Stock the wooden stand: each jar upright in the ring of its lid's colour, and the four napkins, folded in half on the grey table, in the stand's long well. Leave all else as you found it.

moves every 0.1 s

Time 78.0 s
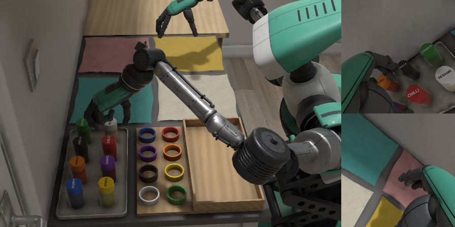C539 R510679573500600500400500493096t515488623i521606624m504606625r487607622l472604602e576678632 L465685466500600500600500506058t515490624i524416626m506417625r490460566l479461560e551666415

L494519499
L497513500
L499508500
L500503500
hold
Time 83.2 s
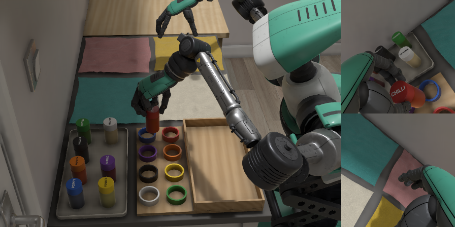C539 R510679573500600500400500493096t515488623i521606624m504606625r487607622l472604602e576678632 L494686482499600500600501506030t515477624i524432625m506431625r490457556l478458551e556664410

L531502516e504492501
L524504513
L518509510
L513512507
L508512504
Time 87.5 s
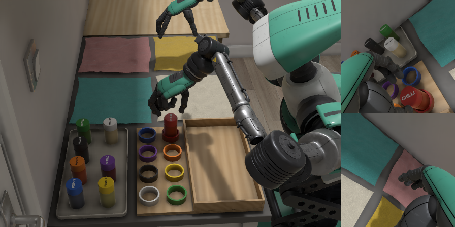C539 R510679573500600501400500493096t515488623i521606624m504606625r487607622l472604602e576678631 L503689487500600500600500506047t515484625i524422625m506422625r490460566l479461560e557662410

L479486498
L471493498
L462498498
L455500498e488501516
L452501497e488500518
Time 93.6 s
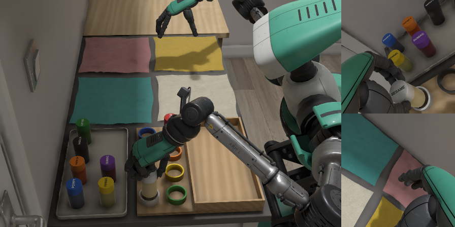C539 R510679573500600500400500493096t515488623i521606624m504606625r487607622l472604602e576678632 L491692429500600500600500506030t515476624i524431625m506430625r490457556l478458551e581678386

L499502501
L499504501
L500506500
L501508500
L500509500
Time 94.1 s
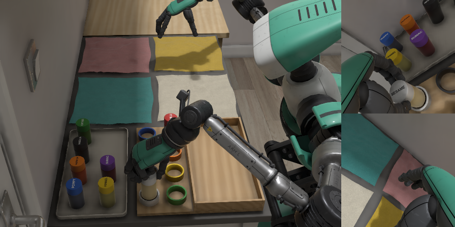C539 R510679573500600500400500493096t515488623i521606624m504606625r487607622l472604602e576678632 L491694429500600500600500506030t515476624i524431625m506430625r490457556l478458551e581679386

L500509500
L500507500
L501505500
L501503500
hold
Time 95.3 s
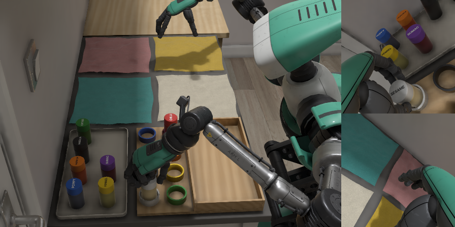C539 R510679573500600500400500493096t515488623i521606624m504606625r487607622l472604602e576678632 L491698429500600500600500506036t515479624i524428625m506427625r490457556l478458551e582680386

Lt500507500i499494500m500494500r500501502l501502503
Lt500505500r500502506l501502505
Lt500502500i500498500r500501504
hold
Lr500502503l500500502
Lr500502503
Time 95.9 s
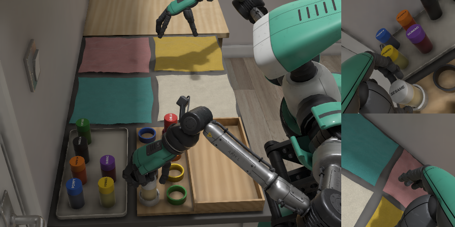C539 R510679573500600500400500493096t515488623i521606624m504606625r487607622l472604602e576678632 L491698429500600500600500506048t515485624i524422625m506422625r490459562l479461556e582680386

Lr500501503l500500502
Lr500500502l500500502
L500499500
L500496500r500499501
L500492500r500499501l501500501
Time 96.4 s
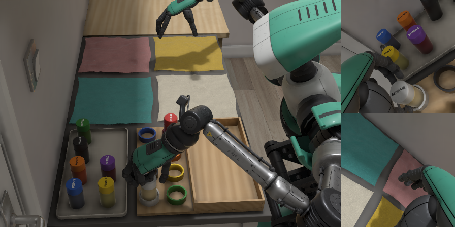C539 R510679573500600501400500493096t515488623i521606624m504606625r487607622l472604602e576678632 L491697429500600500600500506048t515485624i524422625m506422625r490460565l478461559e582680386

L500484500
L500478500
L496476500
L491478500e489488508
L484485499e487488509
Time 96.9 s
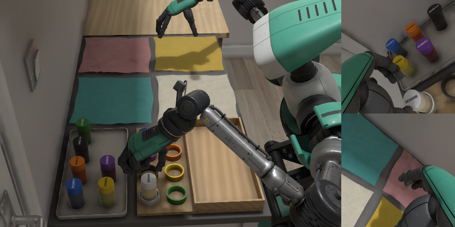C539 R510679573500600501400500493096t515488623i521606624m504606625r487607622l472604602e576678632 L488687429500600500600500506048t515485624i524422625m506422625r490460566l479461560e578676388

L477491498
L468496498
L462500498
L463502498
L469504498
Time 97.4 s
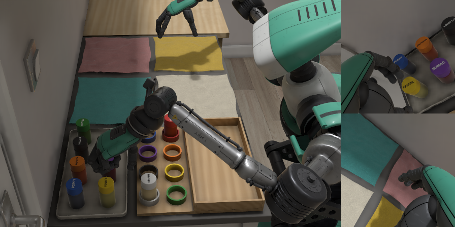C539 R510679573500600501400500493096t515488623i521606624m504606625r487607622l472604602e576678632 L472686428501600500600499506048t515485624i524422625m506422625r490460566l479461560e567673396

L478509498
L487515498
L494519499e500504498
L498522500
L500519500
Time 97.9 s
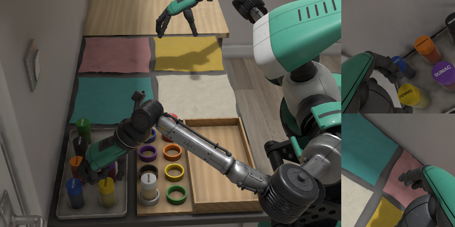C539 R510679573500600500400500493096t515488623i521606624m504606625r487607622l472604602e576678632 L465694428500600500600500506048t515485624i524422625m506422625r490460566l479461560e564674397

L501516500
L501512500
L501508500
L500504500
hold
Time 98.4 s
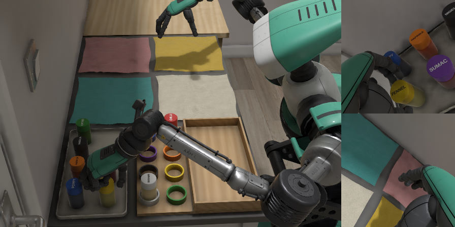C539 R510679573500600500400500493096t515488623i521606624m504606625r487607622l472604602e576678632 L465700428500600500600500506048t515485624i524422625m506422625r490460566l479461560e565677396

hold
Lt500497500i500503500m500503500
Lt500495500i500505500m500505500
Lt500495500m500505500
Lt500495500i500505500m500505500
Lt500496500i500505500m500505500
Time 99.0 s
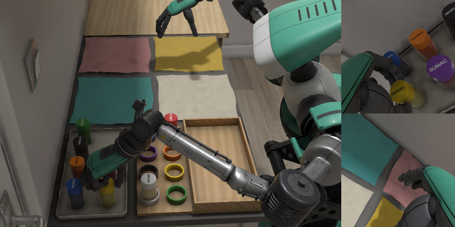C539 R510679573500600500400500493096t515488623i521606624m504606625r487607622l472604602e576678632 L465700428500600500600500506036t515479625i524428625m506428625r490460566l479461560e564677396

Lt500496500i500505500m500505500
Lt499500500i500501500m500505500
Lt500495499i500502499m500501499
Lt501487497i499505499m500504498r500500498l500500498
Lt502478495i499509498m500508497r500500497
Lt502478494i499510498m500510497l501500497
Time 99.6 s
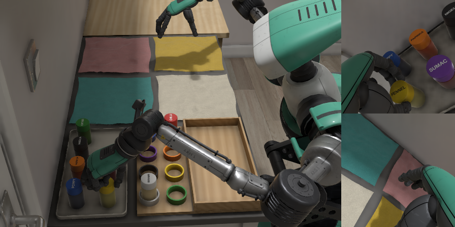C539 R510679573500600501400500493096t515488623i521606624m504606625r487607622l472604602e576678632 L465700428500600500600500506031t515477624i524430625m506430625r490460564l479461558e564677396

Li499511497m500511496r500500497
Li498512497r500500497l501499498
Ll500500498
Lr500500497l500500498
hold
L501496500r500499497l500499498
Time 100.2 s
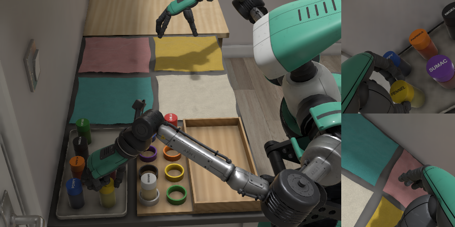C539 R510679573500600500400500493096t515488623i521606624m504606625r487607622l472604602e576678632 L465700428500600500600500506030t515476624i524431625m507431625r490460559l479460554e564677396

L501491500
L500482500
L501477501t502479494r500499498l500499498
L505475505
L509477509
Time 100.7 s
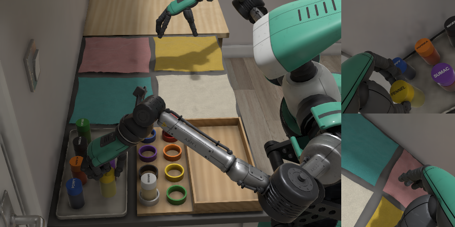C539 R510679573500600501400500493096t515488623i521606624m504606625r487607622l472604602e576678632 L467690429500600500600500506030t515476624i524431625m507431625r490459556l478459551e563674398

L516483515r499498499e504490501
L522489521
L528493526
L533495527
L538496525
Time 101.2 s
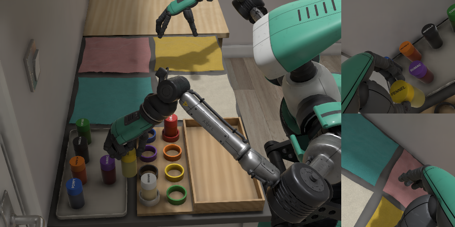C539 R510679573500600500400500493096t515488623i521606624m504606625r487607622l472604602e576678632 L480685441499600500600501506030t515476624i524431625m507431625r490457556l478459551e567672395

L542497521
L544498516e517499490
L543499512e519498490
L537502509
L530504506
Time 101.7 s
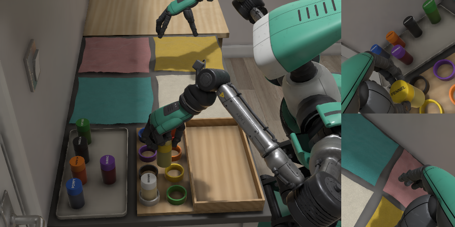C539 R510679573500600500400500493096t515488623i521606624m504606625r487607622l472604602e576678632 L502686448499600500600501506030t515476624i524431625m507431625r490457556l478459551e577672390

L521509504
L514514503
L507514501
L502509500
L500504500
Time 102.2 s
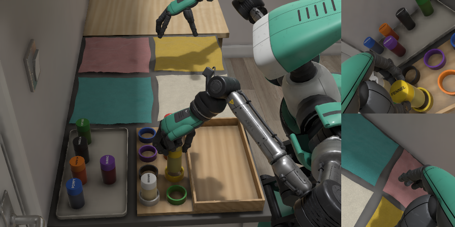C539 R510679573500600500400500493096t515488623i521606624m504606625r487607622l472604602e576678632 L507692449500600500600500506030t515476624i524431625m507431625r490457556l478459551e580675387

hold
hold
hold
L501501500
L501502500
L500504500
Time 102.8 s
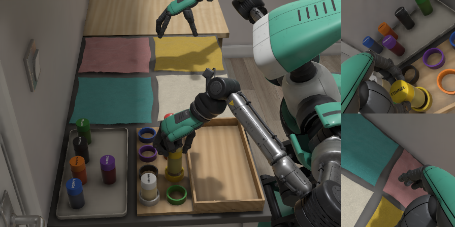C539 R510679573500600501400500493096t515488623i521606624m504606625r487607622l472604602e576678632 L507692449500600500600500506030t515476624i524431625m507431625r490457556l478459551e581675387

L500506500
L501509500
L501510500
L500509500
L500507500
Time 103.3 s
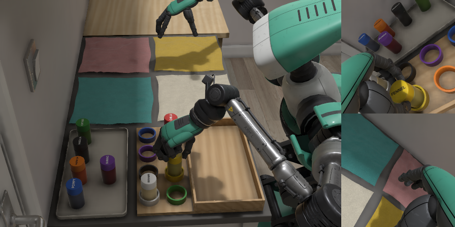C539 R510679573500600500400500493096t515488623i521606624m504606625r487607622l472604602e576678632 L507697449500600500600500506030t515476624i524431625m507431625r490457556l478459551e581677386

L500505500
L501503500
hold
L500501500t501484496i499508498m499508498
Lt500495499i500503499m500503499
Lt500501500i500499500m500499500
Lt500501500
Lt500501500i500498500m500498500
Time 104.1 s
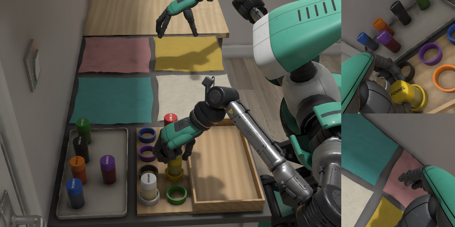C539 R510679573500600500400500493096t515488623i521606624m504606625r487607622l472604602e576678632 L507698449500600500600500506034t515478624i524430625m506429625r490457556l478459551e582678386

Lt500502500i500497500m500497500
Lt500505500i500494500m500494500r500501501l500501501
Lt500506500i500494500m500494500r500501502l500501504
Lt500504500r500502506l500501503
Lr500501504l501501505
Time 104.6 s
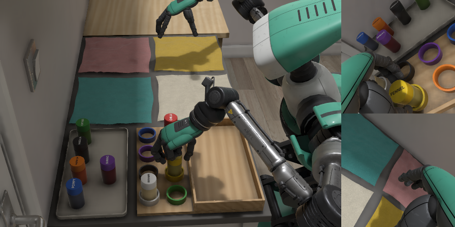C539 R510679573500600500400500493096t515488623i521606624m504606625r487607622l472604602e576678632 L507699449500600500600500506046t515484624i524423625m506423625r490458558l478460554e582678386

Lr500501507l501501504
Ll501501504
Lr500501503
Lr500500502
Ll500500501
Lr500500501
L501496500
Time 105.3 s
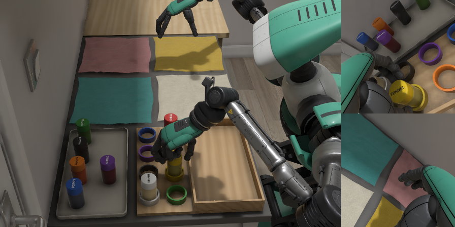C539 R510679573500600500400500493096t515488623i521606624m504606625r487607622l472604602e576678632 L507699449500600500600500506047t515484624i524422625m506422625r490460566l478461559e582678386

L501490500
L500481500
L499475500
L495475500e494487506
L489479500
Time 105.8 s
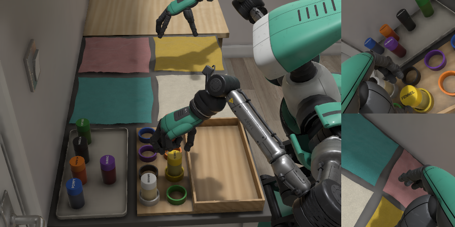C539 R510679573500600501400500493096t515488623i521606624m504606625r487607622l472604602e576678632 L506689449500600500600500506047t515484624i524422625m506422625r490460566l478461560e579674388

L479487499
L471494498
L462498497
L455499497
L452500497e475493519
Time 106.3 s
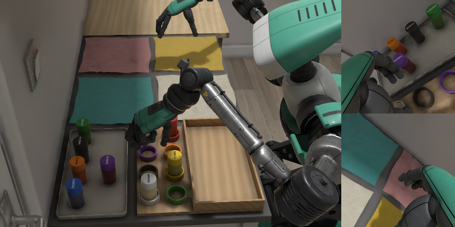C539 R510679573500600501400500493096t515488623i521606624m504606625r487607622l472604602e576678632 L489685448501600500600499506047t515484624i524422625m506422625r490460566l478461560e570671394

L452501497
L455500498
L460502498
L470507498
L480512498
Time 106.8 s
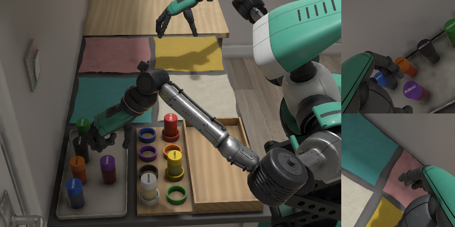C539 R510679573500600501400500493096t515488623i521606624m504606625r487607622l472604602e576678632 L467687447501600500600499506047t515484624i524422625m506422625r490460566l478461560e558670404

L490519499
L497523500
L500522500e502505495
L500517499
L501512500
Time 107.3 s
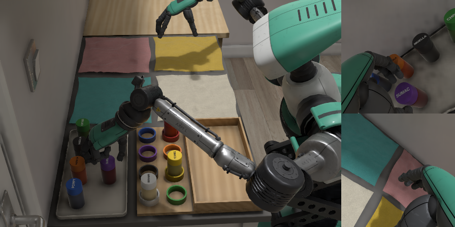C539 R510679573500600500400500493096t515488623i521606624m504606625r487607622l472604602e576678632 L464697447500600500600500506047t515484624i524422625m506422625r490460566l478461560e558673403

L501510501
L500505500
hold
hold
L501499500t500495500i500505500m500504500
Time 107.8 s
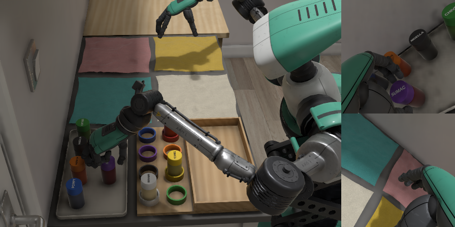C539 R510679573500600500400500493096t515488623i521606624m504606625r487607622l472604602e576678632 L464700447500600500600500506047t515484624i524422625m506422625r490460566l478461560e558674402

hold
Lt500495500m500504500
Lt500496500i500504500m500504500
Lt500496500i500504500m500504500
Lt500496500i500504500m500504500
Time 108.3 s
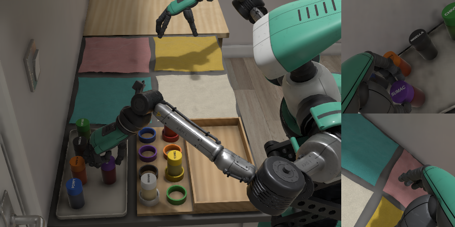C539 R510679573500600500400500493096t515488623i521606624m504606625r487607622l472604602e576678632 L464700447500600500600500506034t515478624i524429625m506429625r490460566l478461560e558674402

Lt500501500i500499500m500505500
Lt500495499i499501500m500502500
Lt501487497i499505499m500504498r500500497l501500498
Lt501483496i499507499m500505498
Lt501488497i499506499m500505498r500500497l501499497
Lt501487497i499507499m500507498r500500497l501499497
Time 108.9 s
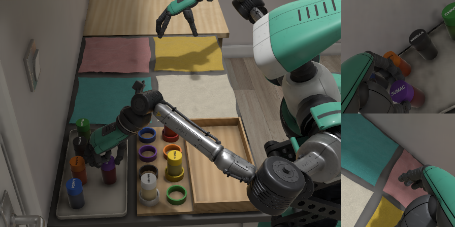C539 R510679573500600500400500493096t515488623i521606624m504606625r487607622l472604602e576678632 L464700447500600500600500506031t515476624i524430625m506429625r490460563l479461557e558674402

Lt501487497i499507498
Lt501486497r500500497l500500498
Li499507498r500500497l500500498
L500498500t501485497l500500498
L500493500r500499497l500499498
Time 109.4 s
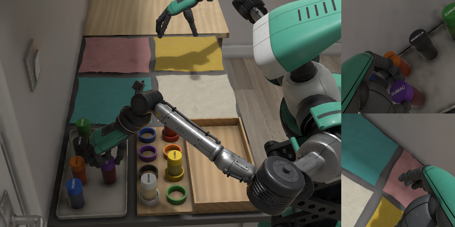C539 R510679573500600501400500493096t515488623i521606624m504606625r487607622l472604602e576678632 L464699447500600500600500506031t515476624i524430625m507430625r490460559l479460553e558674402

L501485500t501484496i499508498m499508497l500499498
L501477501l500499498
L504473503r500499499
L508474507t501483495r500499499l500499499
L514479512t501482495i499509498m500508497
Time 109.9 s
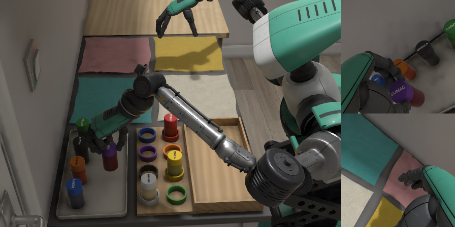C539 R510679573500600501400500493096t515488623i521606624m504606625r487607622l472604602e576678632 L466688449500600500600500506031t515476624i524430625m506430625r490458557l478458551e557671405

L522487518t502481495m500509497r500499499e505491499
L529493524e507493496
L534497528e507496495
L535498529e506494497
L531501525
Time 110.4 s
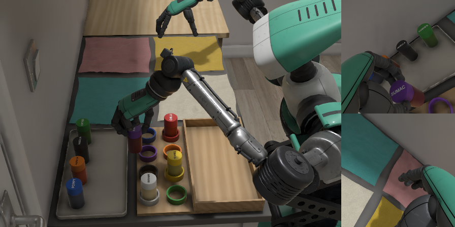C539 R510679573500600501400500493096t515488623i521606624m504606625r487607622l472604602e576678632 L483685462499600500600501506031t515476624i524430625m506430625r490458556l478458551e561667403

L523506519
L516512513
L509514508
L504512504
L501508501
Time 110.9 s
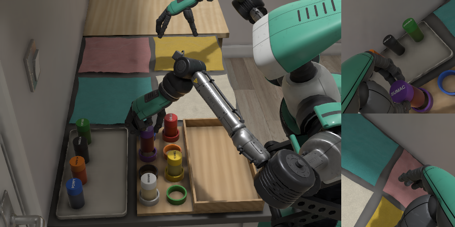C539 R510679573500600500400500493096t515488623i521606624m504606625r487607622l472604602e576678632 L489691467500600500600500506031t515476624i524430625m506430625r490458556l478458551e561668402

hold
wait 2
L501500500
L501502500
L501504500
L501506500
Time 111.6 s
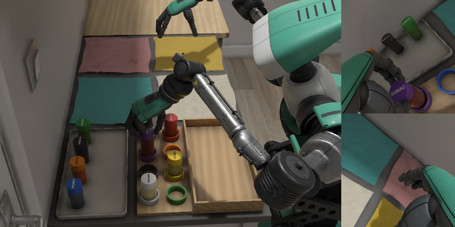C539 R510679573500600500400500493096t515488623i521606624m504606625r487607622l472604602e576678632 L489693467500600500600500506031t515476624i524430625m506430625r490457556l478458551e561669401

L501508501t501481495i499510498
L501510501
L500509500
L500507499
L500504500
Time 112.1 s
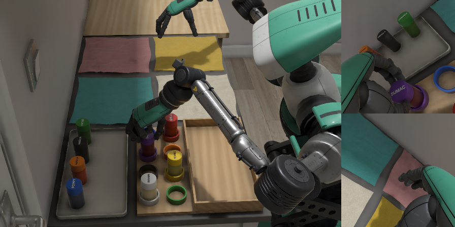C539 R510679573500600500400500493096t515488623i521606624m504606625r487607622l472604602e576678632 L489697467500600500600500506030t515476624i524430625m506430625r490457556l478458551e561671400

L501503500
hold
Lt501486496i499507498m500507498
Lt500495499i500502499m500502499
Lt500501500i500499500m500499500
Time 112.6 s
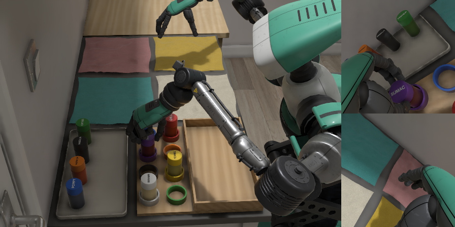C539 R510679573500600500400500493096t515488623i521606624m504606625r487607622l472604602e576678632 L489698467500600500600500506032t515476624i524430625m506429625r490457556l478458551e562672400

Lt500501500i500498500
Lt500502500i500498500m500498500
Lt500502500i500498500m500498500
Lt500506500i500495500m500494500r500501501l500501501
Li500495500r500503503l500500503
Lr500502506l500501504
Ll501503504
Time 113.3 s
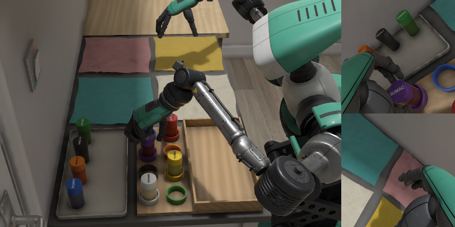C539 R510679573500600500400500493096t515488623i521606624m504606625r487607622l472604602e576678632 L489698467500600500600500506045t514483624i524423625m506422625r490460559l478459553e561672400

Lr500500503l501502505
Lr500500502l500500503
Lr500500502l500500503
Lr500500502
Lr500500502
L500499500r500500502
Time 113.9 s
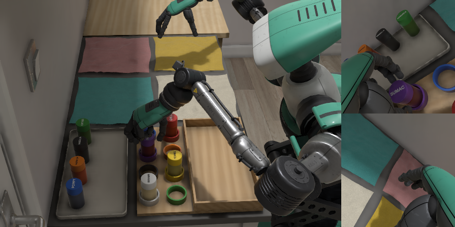C539 R510679573500600500400500493096t515488623i521606624m504606625r487607622l472604602e576678632 L489698467500600500600500506046t514484624i524423625m506422625r490460564l478461559e561672400

L500496500
L500491500
L500482500e500489505
L499476500
L496477500500499500500
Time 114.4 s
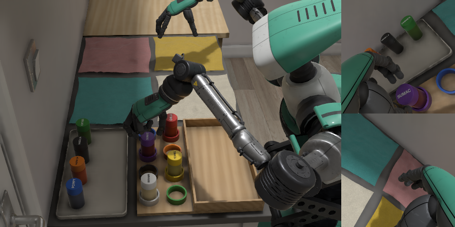C539 R510679573500600501400500493096t515488623i521606624m504606625r487607622l472604602e576678631 L489692467500600500600500506046t514484624i524423625m506422625r490460566l478461559e561668401

L491482500
L485489499500496500500
L479495498500491500500
L469499498500488500500
L460501498499487500500
